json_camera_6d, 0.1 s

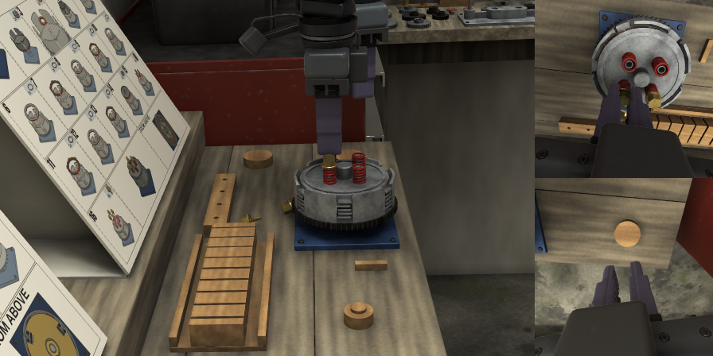R 131 -129 1164, 5 92 40, -22 -38 90, 17. L 76 -45 1005, 5 92 40, -11 40 -91, 12. Base. Camera 468, -5 -92 -40
{"right": {"position": [0.131, -0.129, 1.164], "rotation": [-0.975, 0.127, -0.180, -0.215, -0.377, 0.901], "gripper": 0.017}, "left": {"position": [0.076, -0.045, 1.005], "rotation": [0.992, -0.001, -0.122, -0.112, 0.399, -0.910], "gripper": 0.012}, "base": [0.000, 0.000, 0.000]}

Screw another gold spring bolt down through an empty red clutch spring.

{"right": {"position": [0.131, -0.129, 1.164], "rotation": [-0.975, 0.127, -0.180, -0.215, -0.377, 0.901], "gripper": 0.017}, "left": {"position": [0.075, -0.044, 1.005], "rotation": [0.896, 0.135, -0.422, -0.441, 0.379, -0.814], "gripper": 0.000}, "base": [0.000, 0.000, 0.000]}
